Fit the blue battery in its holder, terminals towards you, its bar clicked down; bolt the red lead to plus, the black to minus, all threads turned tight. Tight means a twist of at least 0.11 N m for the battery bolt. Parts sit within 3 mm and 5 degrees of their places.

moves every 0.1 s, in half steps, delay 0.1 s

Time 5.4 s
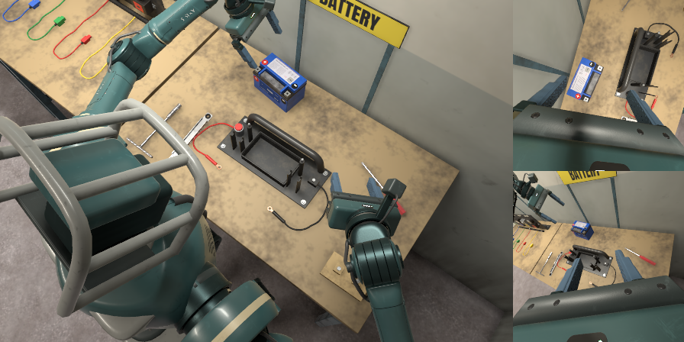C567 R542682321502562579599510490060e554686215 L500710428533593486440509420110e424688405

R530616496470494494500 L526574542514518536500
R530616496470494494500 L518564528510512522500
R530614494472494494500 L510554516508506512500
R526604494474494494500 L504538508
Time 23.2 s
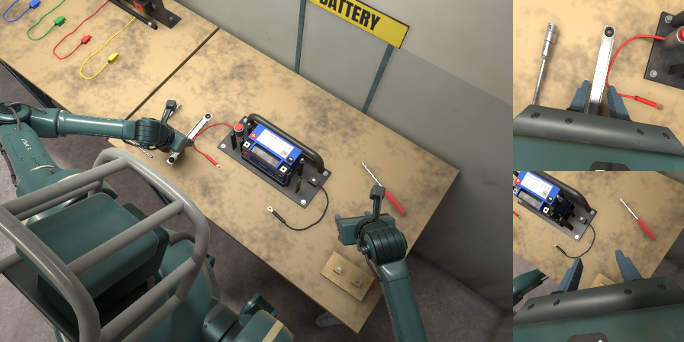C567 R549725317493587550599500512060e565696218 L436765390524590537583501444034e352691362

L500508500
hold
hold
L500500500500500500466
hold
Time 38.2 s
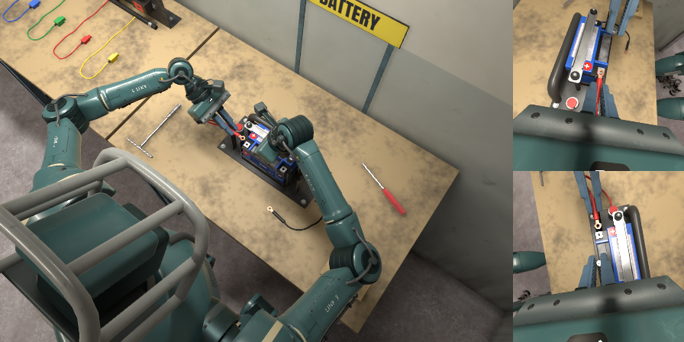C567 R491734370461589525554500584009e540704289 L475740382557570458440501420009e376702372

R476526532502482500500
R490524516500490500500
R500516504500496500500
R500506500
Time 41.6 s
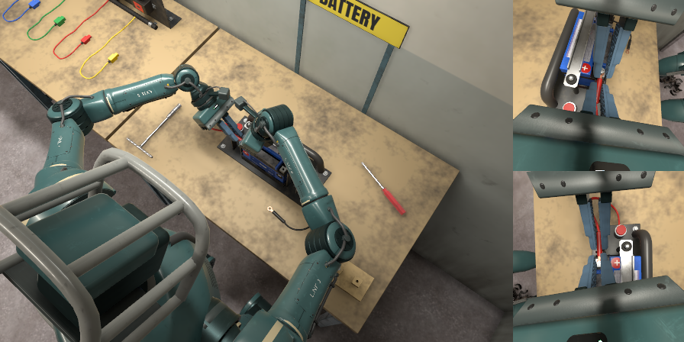C567 R482743377459589521545500589009e531705296 L478744380557570457440500420009e378703372

hold
hold
R502502502498544500506e506516486
R504500504498586498500e506530478
R506498504500606500500e494538480
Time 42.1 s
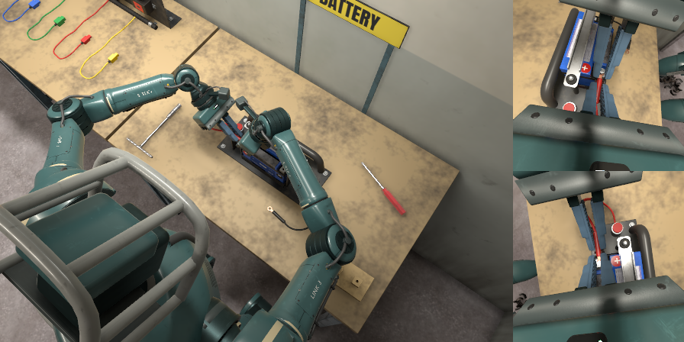C567 R483743377468589532570500572009e532708294 L478744380557570457440500420009e378703372

R506498504500600502510
R502498500500530502506
R496500498500444500500
R496502496498400500500e518458514
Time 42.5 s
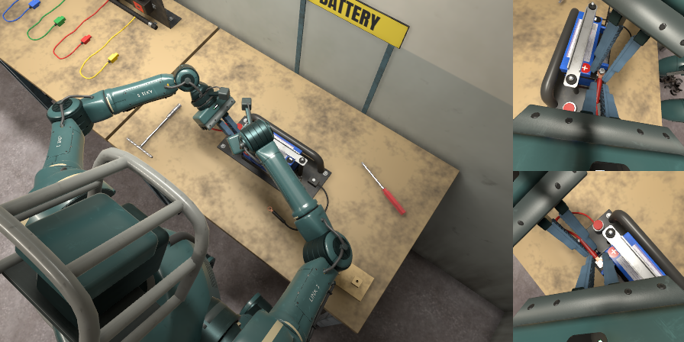C567 R483743377475589538583500556015e532710293 L478744380557570457440500420009e378703372

R496500494498394500500e512438528
R496498494500394500500
R498498496500394500500
R498498496500432502493
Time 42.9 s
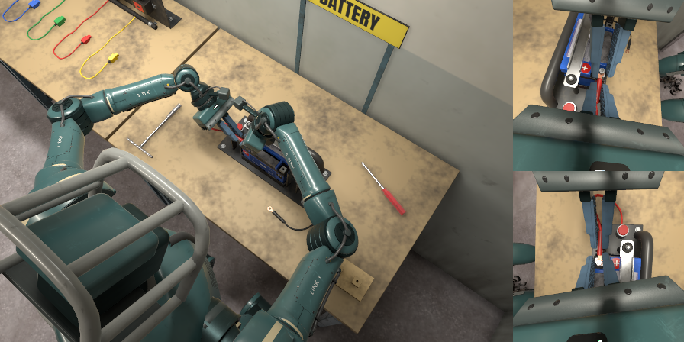C567 R482743377456589509520500598015e529699300 L478744380557570457440500420009e378703372

R498500500500514500500
R502502502500578500500
R504502504502602500500e542538456
R504502504502604500500
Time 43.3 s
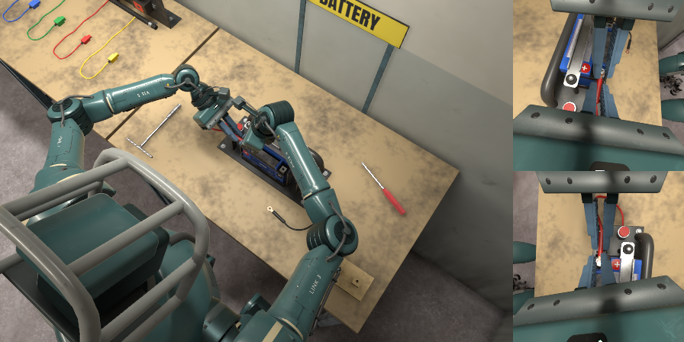C567 R482743377462589524554500584010e534702296 L478744380557570457440500420009e378703372

R504502502500604500497
R506500502500602502506e492522494
R502500500500546502500
R496500498500464502500e510486500
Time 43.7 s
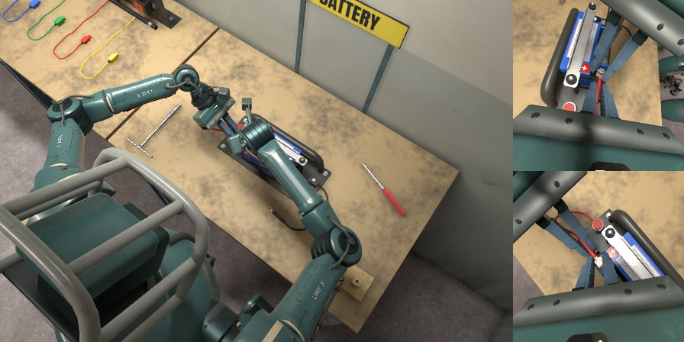C567 R483743378482589542592500539016e534707293 L478744380557570457440500420009e378703372

R498502496498414500500e518460508
R498500496498400500500e508450518
R496498496500398500500
R496498496500398500500
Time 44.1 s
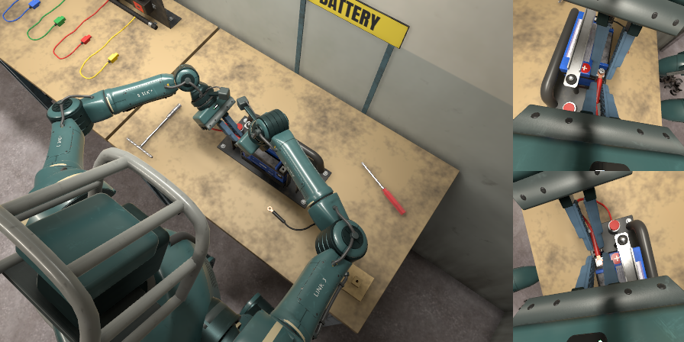C567 R483743377460589521547500588016e535698297 L478744380557570457440500420009e378703372

R496498494500404500492
R498498496500464500500
R500500502502544500500
R504500504502588500500
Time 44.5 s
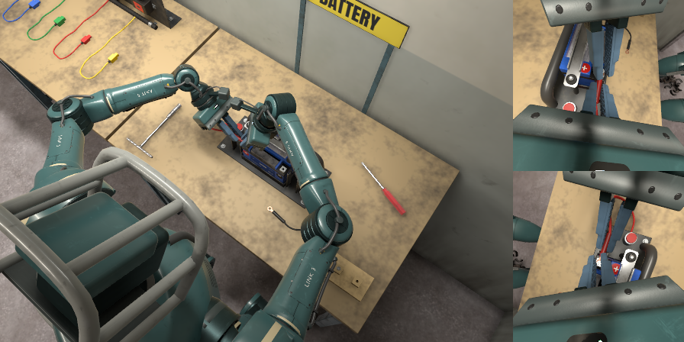C567 R482743377457589512526500597010e532696300 L478744380557570457440500420009e378703372

R504502504500598500500e540522464
R504500502500598500500e516542470
R504500502502600500500
R506500502502596502506e490526494
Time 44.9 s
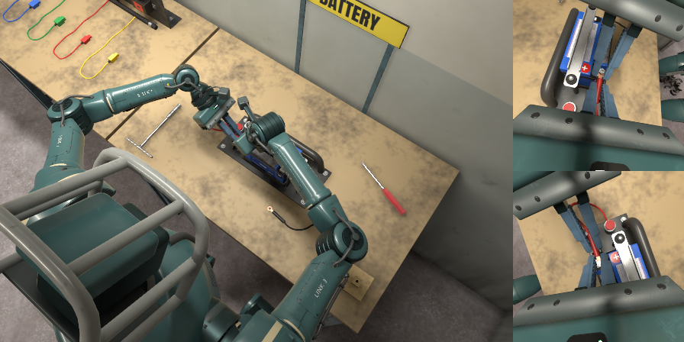C567 R483743378476589538583499555010e536702294 L478744380557570457440500420009e378703372

R502500500500534502500
R496500498498454500500e508484502
R498502496498410500500
R496500496498400500500
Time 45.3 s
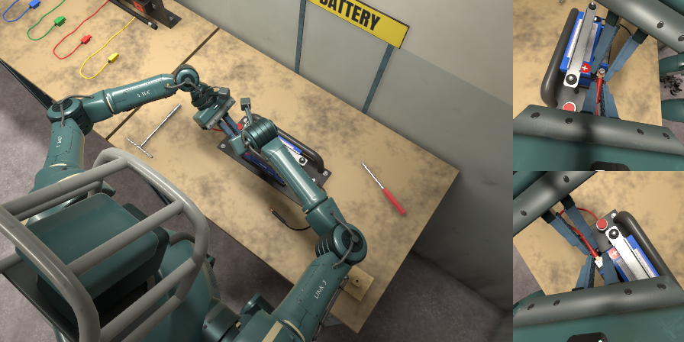C567 R483744377470589534575500566016e537701294 L478744380557570457440500420009e378703372

R496498496500398500500
R496498496500394500500
R498498494500408502493
R498498498500478500500
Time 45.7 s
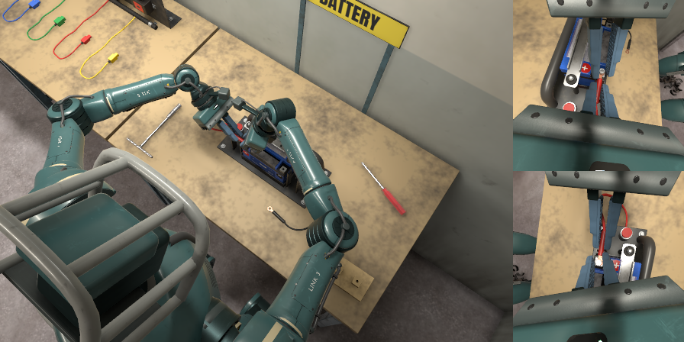C567 R482743376455589505512500599012e529696302 L478744380557570457440500420009e378703372

R502502502502556498500
R504502506502594500497
R502502504500600500500e530536464
R504500504500600500500e508544472
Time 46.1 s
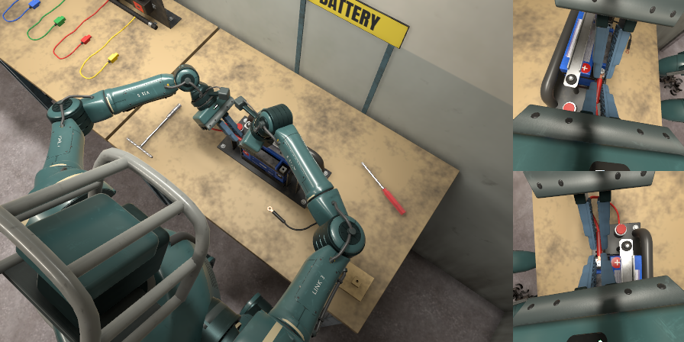C567 R483743377465589528561500579009e536700295 L478744380557570457440500420009e378703372

R504500504502602500500
R504500502502584502506
R500500500500512502500
R496502496498438500500e514474504
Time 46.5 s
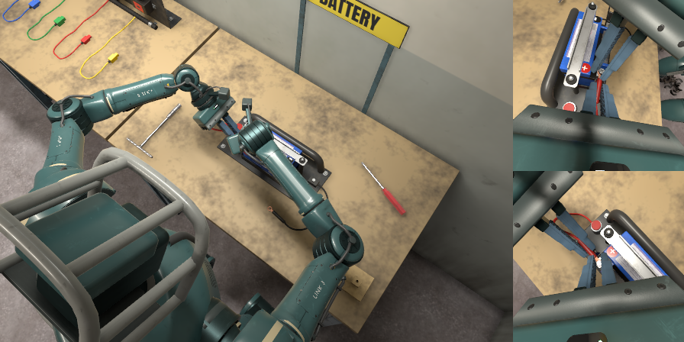C567 R483743378481589541591500542015e535704294 L478744380557570457440500420009e378703372

R498502496498404500500e516452512
R496500496498402502500
R496498496498402502500
R496498494500400500500
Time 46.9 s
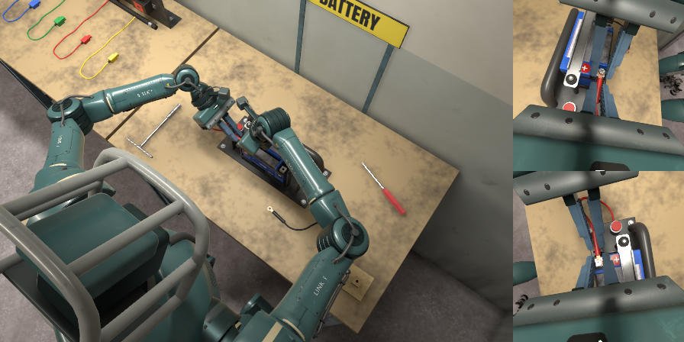C567 R483744377459589518542501591015e534697298 L478744380557570457440500420009e378703372

R498498494502416500493
R498498498502488500500
R502500504500562500500
R504502504500596500500
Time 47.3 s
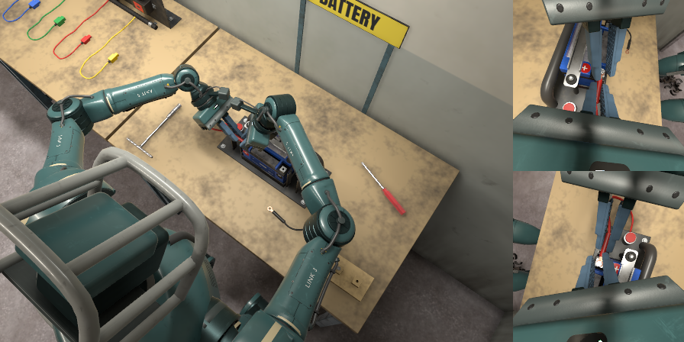C567 R482743377457589514531500595015e533696299 L478744380557570457440500420009e378703372

R500502504502596500500e534524466
R500500504502598500500e504554472
R502498504502604502500e484560484
R502498504502580502505
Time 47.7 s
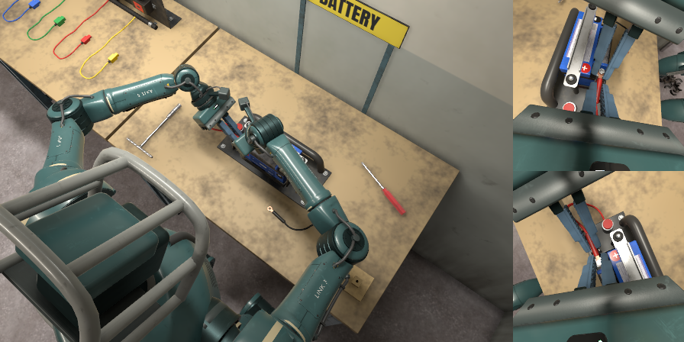C567 R483744377478589540587499549011e536704293 L478744380557570457440500420009e378703372

R498498500500500502500e502494502
R494502496496430502500e516464506
R498502496496402500500e510456514
R498500496498402500500
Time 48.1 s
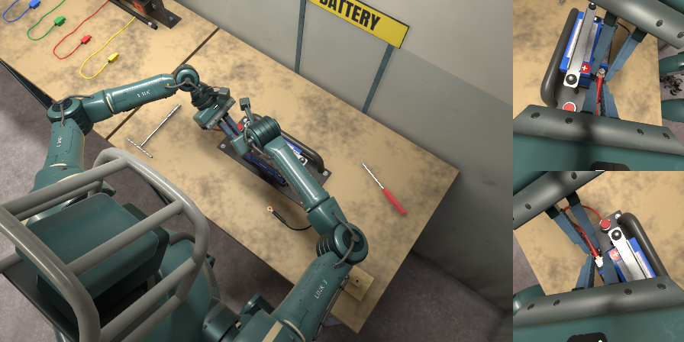C567 R483744377467589531569500573016e537699295 L478744380557570457440500420009e378703372

R496498496500400500500
R498498496500398502500
R498498496500430502493
R498500500500506500500
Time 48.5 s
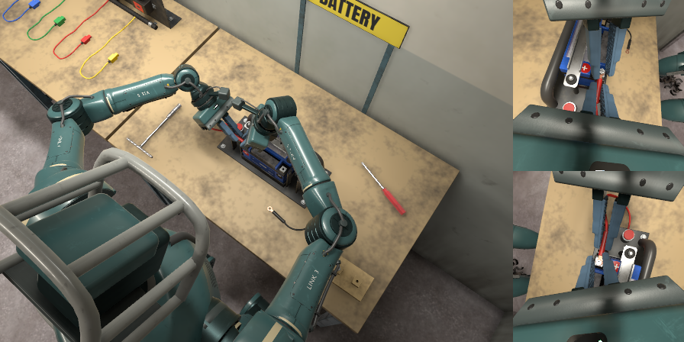C567 R482743376454589504510501599014e528695302 L478744380557570457440500420009e378703372

R502502502502572498500
R504502504502596500500
R504502502500598500500e530528466
R504502502500600500497e506542476
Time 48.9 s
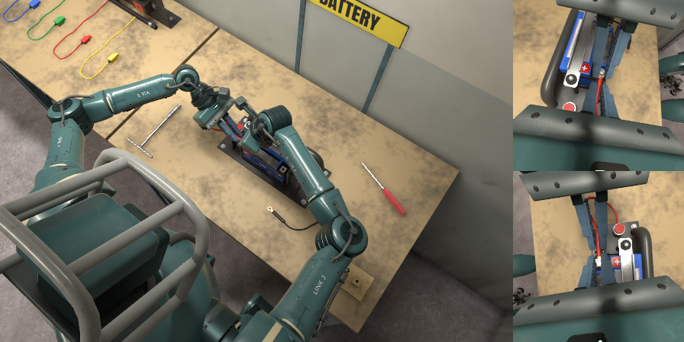C567 R483743377466589529565500576011e537699295 L478744380557570457440500420009e378703372

R506500502500602500500
R504500500500570502505
R500502498500494502500e506492500
R496502496498428500500
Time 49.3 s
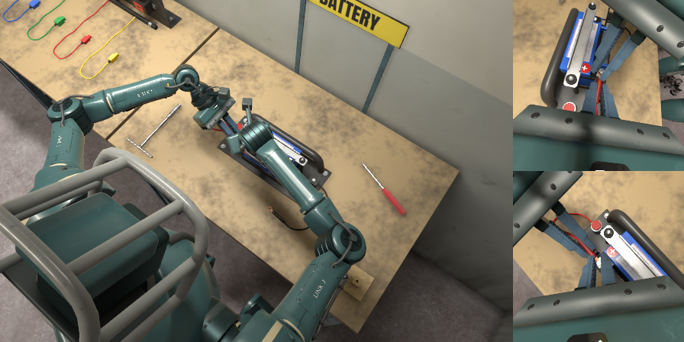C567 R483744378479589540589500545015e537702294 L478744380557570457440500420009e378703372

R498500496498404500500
R496498496500400500500
R496498496500428502500
R498498498500468502500
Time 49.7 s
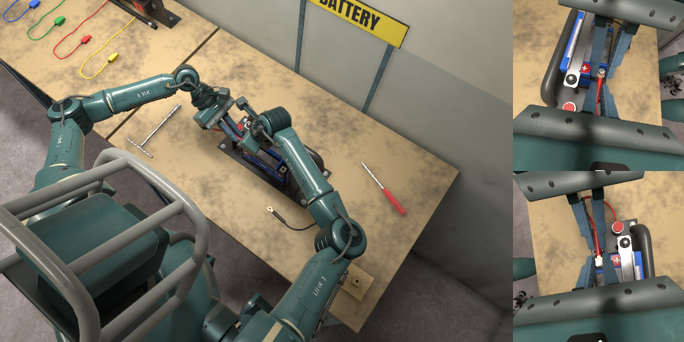C567 R483743377459589520545500589015e535698297 L478744380557570457440500420009e378703372

hold
hold
R500500498500456498500
R500500496500418498493
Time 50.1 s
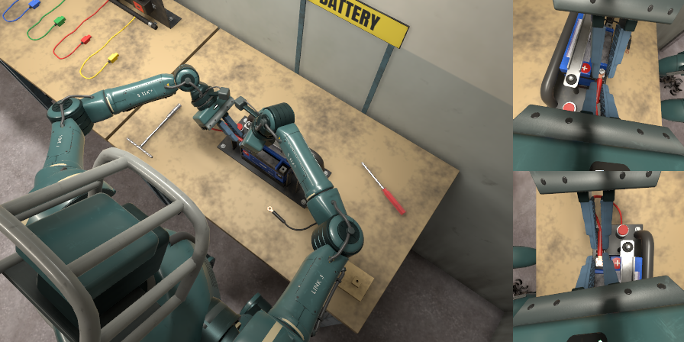C567 R483744376457589513530500595015e532697299 L478744380557571457440500420009e378703372

R498498500500466500500
R500498504502548500500
R504500506502592500500e552526458
R502500504502602500500e532542460
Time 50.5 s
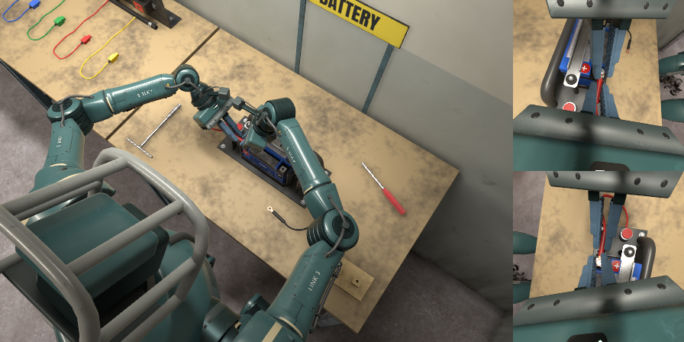C567 R482743377459589520544500590010e534698297 L478744380557571457440500420009e378703372

R504500504500604500497e510548470
R504500504500602502500
R504498502502586502506
R500500500500516500500
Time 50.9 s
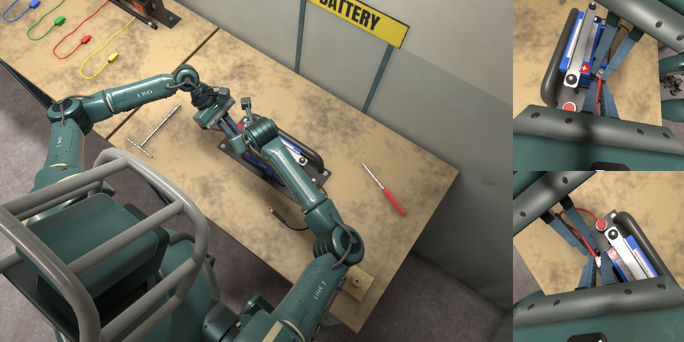C567 R484743378483589542592499539014e535705294 L478744380557570457440500420009e378703372

R494502496498438500500e516470504
R498502496498404502500e514458510
R498498496498402502500
R496498496500402500500
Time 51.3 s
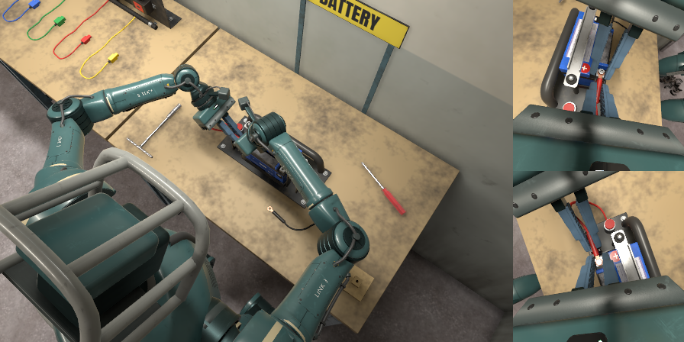C567 R483744377463589526558501581016e536698296 L478744380557571457440500420009e378703372

R496498496500398500500
R498498494500416500492
R498498498500490500500
R502502502502562500500
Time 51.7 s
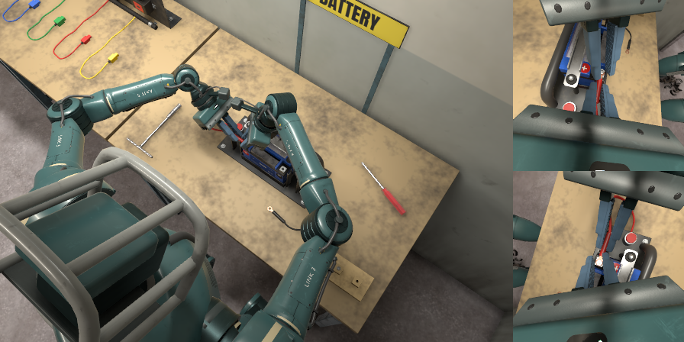C567 R482743377455589506515500599010e529695301 L478744380557570457440500420009e378703372

R504504504502594500500
R504504504500598500500e536524466
R504502502500600500500e512538476
R506502502500602500500
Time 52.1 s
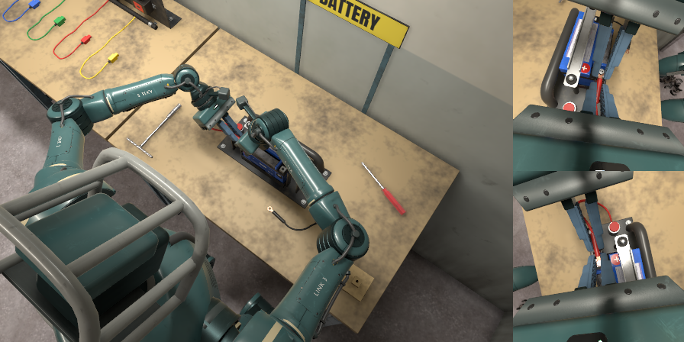C567 R483743378471589535575499566010e537701294 L478744380557570457440500420009e378703372

R506502500500582502506
R500502498500510502500
R498504496498438500500
R498500498498406500500
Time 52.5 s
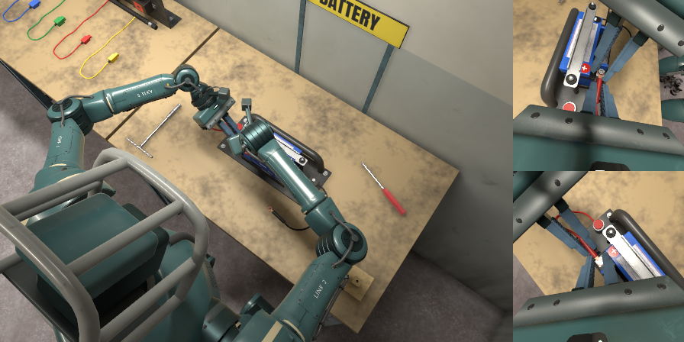C567 R483744377475589537583500556016e537701294 L478744380557571457440500420009e378703372

R496498496498400500500
R494498494500398500500
R498498494500396500500
R498498496500422502492
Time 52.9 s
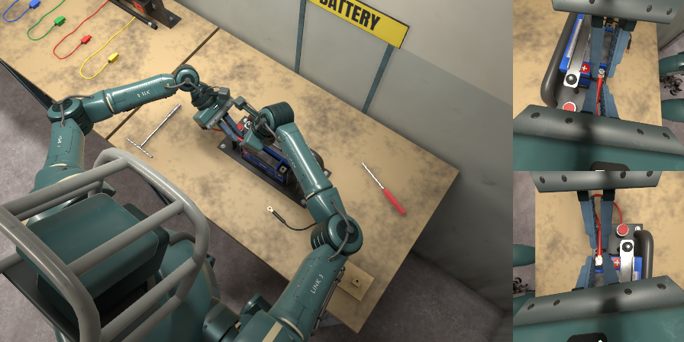C567 R483744376456589510522501597016e531697300 L478744380557571457440500420009e378703372

R498500500502498500500
R502502504502568498500
R502502504502596500500
R502502504500598502500e532526466
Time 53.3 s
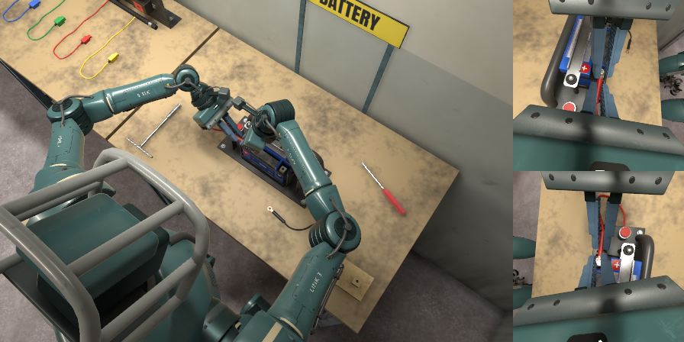C567 R483743377461589523549499587010e535698297 L478744380557571457440500420009e378703372

R504502504500598502500e508538476
R504502502500600500500
R504500502500578500506
R500502500500502502500
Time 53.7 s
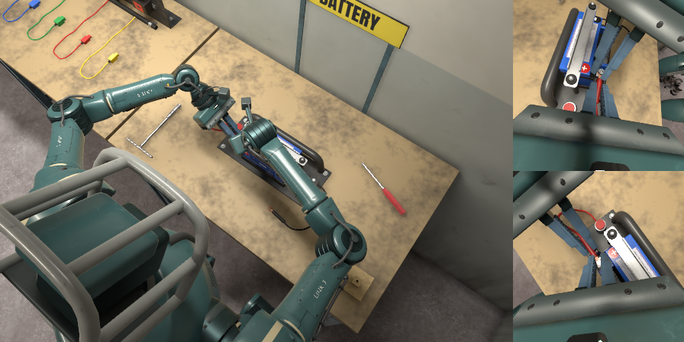C567 R483743378483589542592500538011e536703294 L478744380557570457440500420009e378703372

R496502496498432502500
R498500496498402500500
R496498496500398500500e488472522
R496498496500400500500
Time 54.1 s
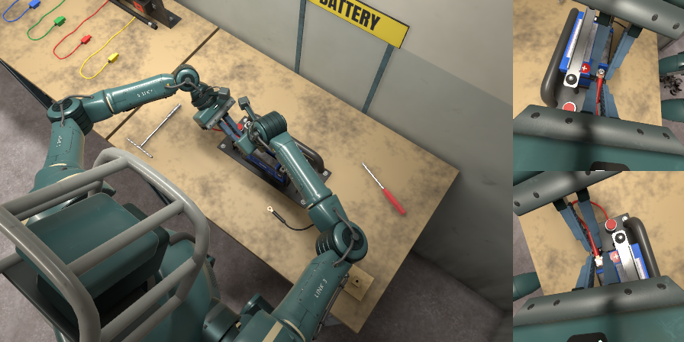C567 R483744377462589524555500584015e535699296 L478744380557570457440500420009e378703372

R498500494500398500500
R498498496500428502493
R500500500502506500500
R502502504502572498500
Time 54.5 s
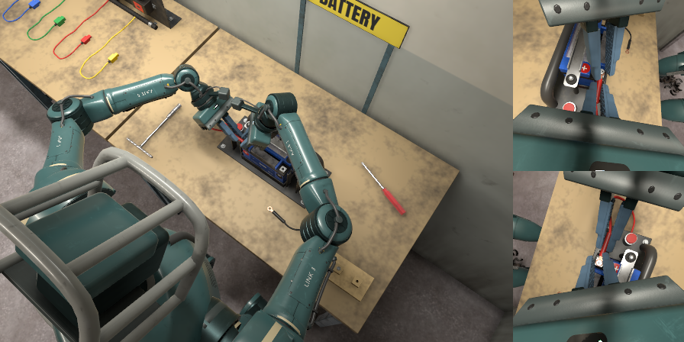C567 R482743377455589507517500599010e530696301 L478744380557570457440500420009e378703372

R504502504502596500500
R504502504500598500497e526536466
R504502504500600500500e504546476
R506502502500602502500
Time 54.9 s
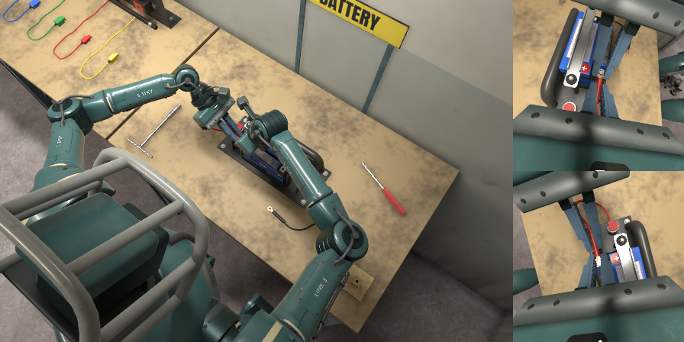C567 R483743378472589535578500563009e536702294 L478744380557570457440500420009e378703372

R504500502500572502506
R500502498500494500500
R496502496498428500500
R498500496498402500500
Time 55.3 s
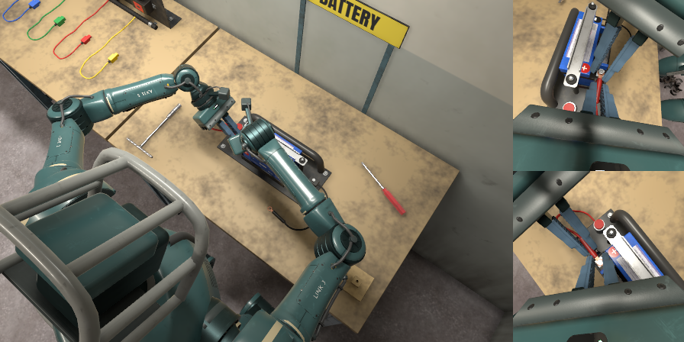C567 R483744377474589536581500559015e536702294 L478744380557571457440500420009e378703372

R494498496500398502500e486472524
R496498496500396500500
R498500494500394500500
R498498496500440502493
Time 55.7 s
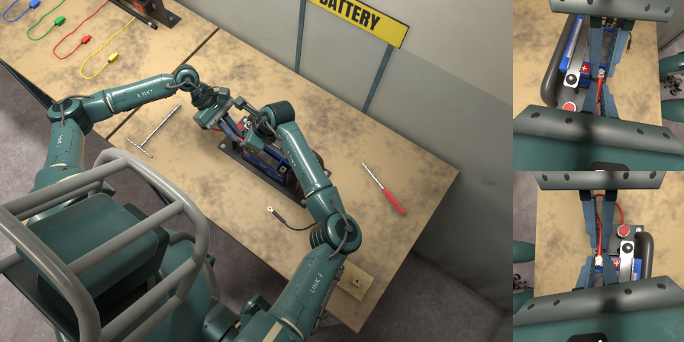C567 R482744376456589508518501598015e530696301 L478744380557571457440500420009e378703372

R500500502502522500500
R504502504502582498500
R504502504502602500500e544534458
R504502504500604500497e518546466
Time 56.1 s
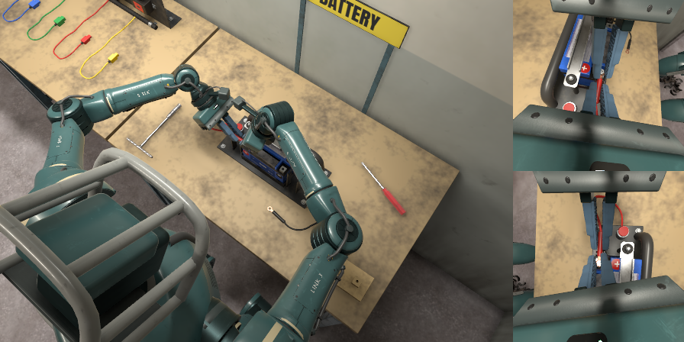C567 R482743377462589525555500584010e535699296 L478744380557570457440500420009e378703372

R506502502500604500506e500542480
R506500502500602502510
R502500500500544502506
R496500498500460500500e512482500
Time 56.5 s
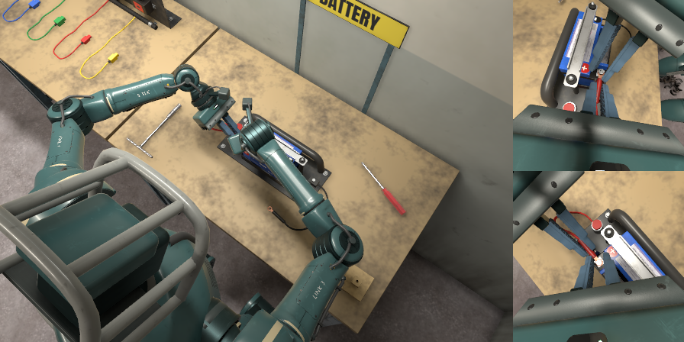C567 R483743378482589542592500539016e535705294 L478744380557570457440500420009e378703372

R498502496498412500500e518458506
R498500496500402500500e506454516
R496498496500402502500
R496498494500400500500
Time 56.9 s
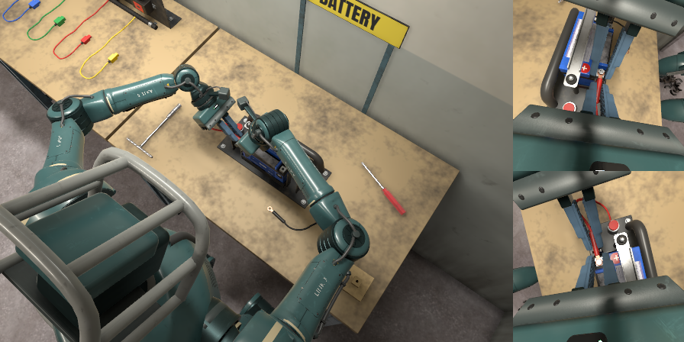C567 R483744377461589522548500587016e535697297 L478744380557571457440500420009e378703372

R498498494500402500493
R498500498500458500500
R498500502500538500500
R502502504502586500497
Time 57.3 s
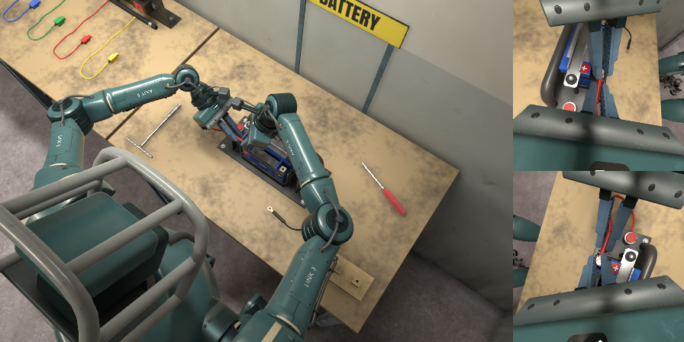C567 R483744377456589510524500597010e531695300 L478744380557570457440500420009e378703372

R502502504502598500500e546520462
R502502504500598500500e518540470
R504500504500598502500
R504500504500598502506e490526494
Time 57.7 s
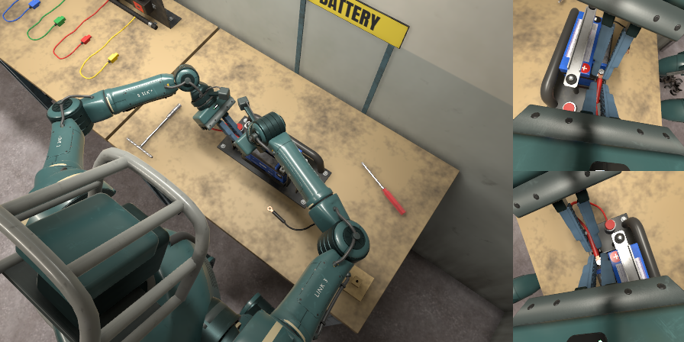C567 R483744378474589537582500557009e537701294 L478744380557571457440500420009e378703372

R502500502500542502500e498502500
R496500498500462502500
R498502496498414500500
R496500496498402500500
